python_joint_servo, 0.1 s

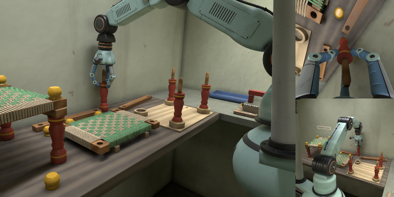R joints -12 47 58 -3 63 5, 633 138 125, 7 0 -100, 99 14 7, 35, tips 0 -26 146, 22 12 146, -22 13 146. Torso joints 252. Base. Camera -198 674 322, 69 -68 -25, -69 -72 5
arm.servo_j([-0.216, 0.812, 1.010, -0.051, 1.102, 0.095])
arm.gripper.move(0.035)
arm.move_thumb(0.000, -0.026, 0.146)
arm.move_index(0.022, 0.012, 0.146)
arm.move_middle(-0.022, 0.013, 0.146)
torso.move(0.252)
base.move(0.000, 0.000, 0.000)

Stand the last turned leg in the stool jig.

arm.servo_j([-0.215, 0.786, 1.020, -0.051, 1.117, 0.093])
arm.gripper.move(0.020)
arm.move_thumb(0.000, -0.018, 0.143)
arm.move_index(0.011, 0.006, 0.142)
arm.move_middle(-0.011, 0.006, 0.142)
